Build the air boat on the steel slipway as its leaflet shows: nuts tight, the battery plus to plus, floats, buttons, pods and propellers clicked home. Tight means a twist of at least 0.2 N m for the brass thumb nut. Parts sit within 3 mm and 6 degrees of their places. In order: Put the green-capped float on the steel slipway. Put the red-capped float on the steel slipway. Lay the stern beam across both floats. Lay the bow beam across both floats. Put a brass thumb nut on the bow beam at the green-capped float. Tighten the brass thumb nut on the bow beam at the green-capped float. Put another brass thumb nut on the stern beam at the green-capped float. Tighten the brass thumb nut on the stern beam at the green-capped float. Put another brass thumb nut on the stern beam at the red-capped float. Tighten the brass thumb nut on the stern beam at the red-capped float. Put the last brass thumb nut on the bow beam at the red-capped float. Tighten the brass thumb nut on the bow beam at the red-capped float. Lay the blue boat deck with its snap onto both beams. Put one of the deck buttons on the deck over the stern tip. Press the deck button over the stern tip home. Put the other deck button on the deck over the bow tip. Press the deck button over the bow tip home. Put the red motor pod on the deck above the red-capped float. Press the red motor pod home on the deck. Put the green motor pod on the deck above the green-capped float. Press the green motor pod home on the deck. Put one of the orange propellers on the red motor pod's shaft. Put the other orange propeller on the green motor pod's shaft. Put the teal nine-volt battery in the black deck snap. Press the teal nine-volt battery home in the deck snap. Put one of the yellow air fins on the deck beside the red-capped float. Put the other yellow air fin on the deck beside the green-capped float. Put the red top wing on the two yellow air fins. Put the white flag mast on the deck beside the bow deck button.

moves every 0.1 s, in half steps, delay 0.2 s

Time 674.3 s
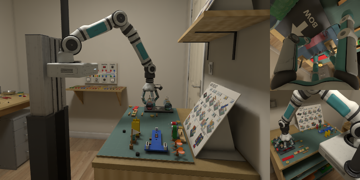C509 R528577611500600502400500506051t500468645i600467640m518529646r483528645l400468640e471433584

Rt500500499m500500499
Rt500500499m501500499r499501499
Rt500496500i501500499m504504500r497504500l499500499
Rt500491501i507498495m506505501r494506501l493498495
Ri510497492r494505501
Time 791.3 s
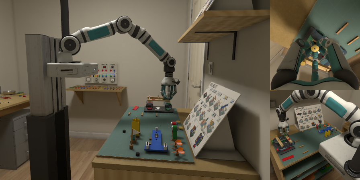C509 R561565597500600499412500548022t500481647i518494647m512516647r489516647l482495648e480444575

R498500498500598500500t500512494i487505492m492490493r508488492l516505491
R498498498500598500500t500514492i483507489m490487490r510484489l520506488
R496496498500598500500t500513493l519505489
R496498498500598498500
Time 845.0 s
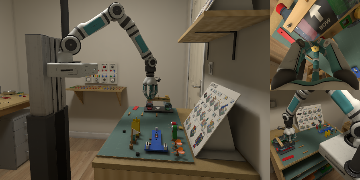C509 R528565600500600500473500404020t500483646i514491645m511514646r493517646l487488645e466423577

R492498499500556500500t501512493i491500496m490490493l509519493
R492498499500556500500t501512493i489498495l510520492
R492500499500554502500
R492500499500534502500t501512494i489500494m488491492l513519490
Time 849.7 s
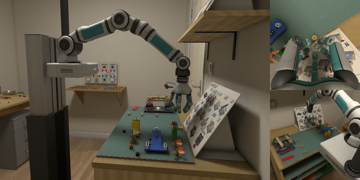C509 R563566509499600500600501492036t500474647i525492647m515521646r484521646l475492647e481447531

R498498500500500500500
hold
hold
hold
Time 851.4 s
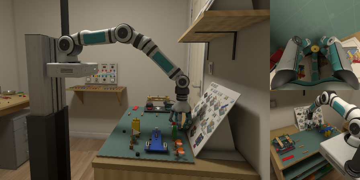C509 R563589508500600500600500498036t500474647i525492647m515521646r485520646l475492647e485464530

hold
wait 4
Rt500503500i497501500m498497500r502498500l504501500
Rt500505500i495502500m497496500r503497500l505502500
Rt500505500r503497500l505502500
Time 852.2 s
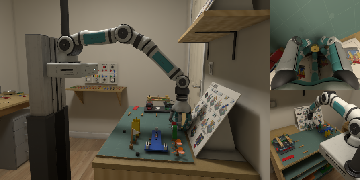C509 R563589508500600500600500498036t500474647i525492647m515521646r484521646l475492647e485464530

Rt500505500i495502500m497496500r503496500l506502500
Rt500505500i495502500m497496500r503496500l506502499
Rt500505500i495501500m497496500r503496500l506502499
Rt500501500i497501500m497496500r501498500l506502500
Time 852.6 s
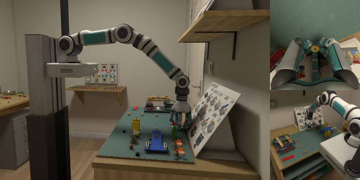C509 R563589508500600500600500498026t500480647i520494647m512518647r487518646l480493647e485464530

Rt500504498i494502497m497495497r503495497l506502497
Rt500508495i489504493m494491493r507491493l511504493
Rt500511493i484505490m491487490r509487491l516505490
R498490500l515505491
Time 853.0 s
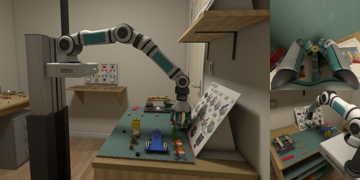C509 R563589508500600500600500498022t500482647i518494648m511515648r489516647l483494648e485464530

R498470502500494500500t500510495
R497444508500482500500
R492420519500466500500m491489493r509489493
R485412543500448500500
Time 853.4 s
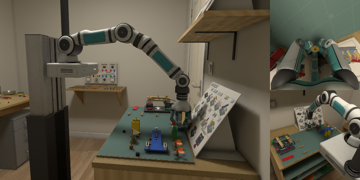C509 R563587508500600500600500499020t500483646i517495646m511514646r489515646l484494647e485462530

R476418570502430500500
R470434589502420500500
R468452595500418500500
R467468597500418502500
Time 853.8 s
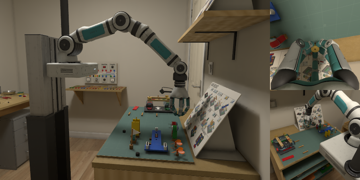C509 R560570517500600500593500537020t500483646i517495646m510515646r489515646l484494647e481445535

R467478597500418502500
R467482597500416502500
R467484597500416500500
R467488597502418500500i485503492m492488492r508488492l514506491
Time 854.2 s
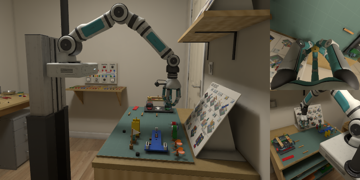C509 R554562539500600499554500584020t500483646i517495646m510515646r489515646l484494647e477433546

R468490595502418500500
R468492595500416500500
R466494595500416500500
R465496597500418502500
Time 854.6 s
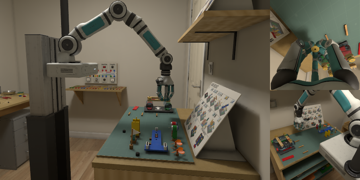C509 R548560561500600499494501600020t500483646i517495646m511515646r489515646l484495646e473427557

R467494597502418502500
R468494595502418500500
R468496595502418500500m490489492r508489493l514504492
R467498597500416500500
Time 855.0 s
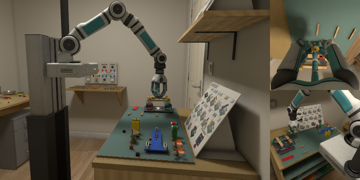C509 R541559582500600499436501577020t500483646i517495646m511514646r489515646l484495646e470424568

R467498597500416500500
R468498593502418500500
R468498589502422500500
R472500573502436500500
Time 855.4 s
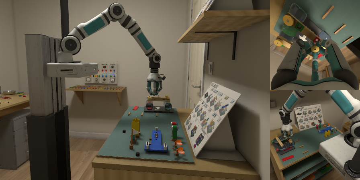C509 R534559604500600499403501524020t500483646i517495646m510515646r489515646l484494646e466424578

R481506550502456500500
R491506527502476500500
R495502508500490500500
hold
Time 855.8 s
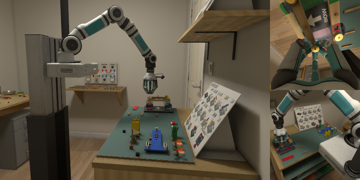C509 R529560621500600499403500476020t500483646i517495646m510515646r489515646l484494646e464426586

R496498498
hold
R500500500
R500502500502500498500
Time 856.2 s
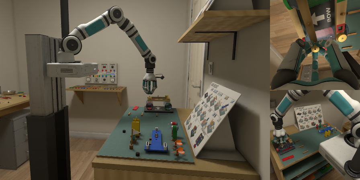C509 R529560622500600499404500472020t500483646i517495646m510515646r489515646l484494646e464426587

R500504498504500498500
R498504498
R498506498
R498506498
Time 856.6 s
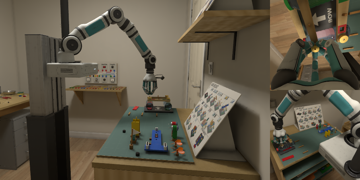C509 R529561622501600501404501472020t500483646i517495646m510515646r489515646l484494646e464426587

R498504498
R498502498
hold
hold
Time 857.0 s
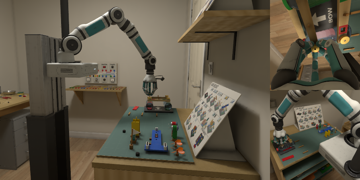C509 R529563622501600501404501472020t500483646i517495646m510515646r489515646l484494646e465427587

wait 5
R496504498498500500500t500510494i484503491m492488492l513506492
R496510498498508502500
R496508498498544502500
R498502498500584500500
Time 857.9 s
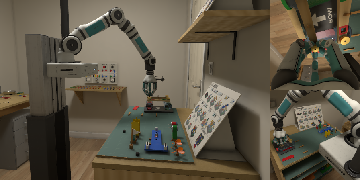C509 R529564622501600500404501472020t500483646i517495646m511515646r489515646l484495646e465428587

R496498498500602500500i485505491m490489492l514504492
R496498498500604500500
R496498498500606500500r507489493l514502492
R496496498500606500500
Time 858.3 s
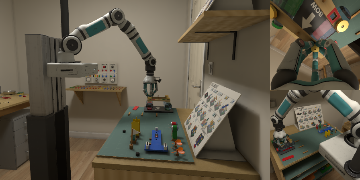C509 R529565622500600500406500533020t500483646i516494646m512514646r490515646l483496646e466429588

R496498498500606500500
R496498498500606500500
R498496498500604500500
R498496500500604500500
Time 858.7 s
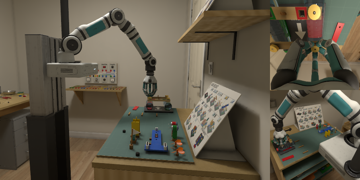C509 R529565622500600500458500591020t500483646i517495646m511514646r489515646l484495646e466429588

R498498500500606498500
R498498498500606498500
R498496498500606500500
R498496498500604500500
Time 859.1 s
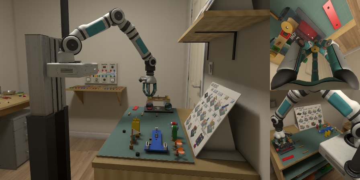C509 R529565622500600500535500594020t500483646i517495646m511514646r489515646l484494646e466429588

R498496498500604500500
R498496498500606500500
R498496498500606500500
R498496498500606498500
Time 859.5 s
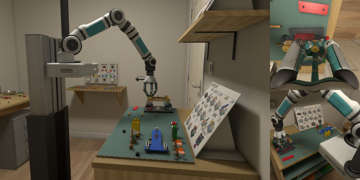C509 R529565622500600500591501541020t500483646i517495646m511514646r489515646l484494646e466429588

R498496498500606498500
R498496498500604500500
R498496498500604500500
R498496498500606498500
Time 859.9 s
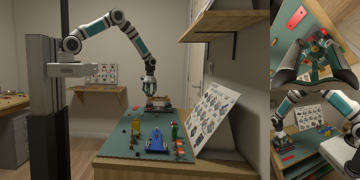C509 R529565622500600500593500464020t500483646i517495646m511514646r489515646l484494646e466429588

R498496498500606498500
R498496498500604500500m490490492l514504493
R498496498500604500500
R498496498500606500500
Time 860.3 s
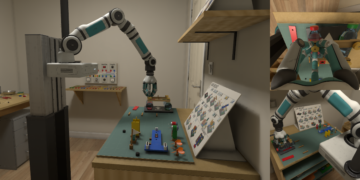C509 R529565622500600500539500408020t500483646i517495646m511514646r489515646l484494646e466429588

R498496498500606498500
R496496498500606498500
R496496498500604500500
R496496498500578500500
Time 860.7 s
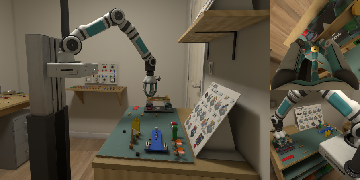C509 R529565622500600500462500407020t500483646i517495646m510515646r489515646l483494647e466429588

R496496498500536500500
hold
hold
Rt500507496i489502494m493492495r506493495l510503494
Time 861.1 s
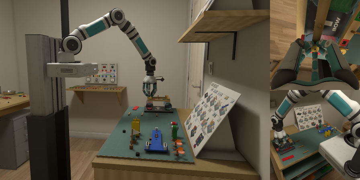C509 R529565622500600500425500434020t500483646i517495646m510515646r489515646l484494647e466429588

Rt500502499i497501499m498498499r502498499l503501499
Rt500499500i501500500m500501500r500501500l499500500
R498498498500494500500m500501500
R498498498500456500500r499501500l499500500
R498498498500416500500t500499499i500500499m500501499
R496498498500398500500t500497499i503499499m502503499r498503499l497499499
